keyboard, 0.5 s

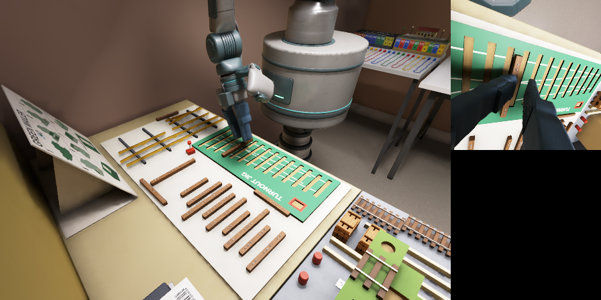R 50 392 584, 23 91 -34, 62 -40 -67, 15. Base. Camera 1126, -1 60 80, 100 2 0

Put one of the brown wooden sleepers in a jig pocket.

> a1 f2 w4
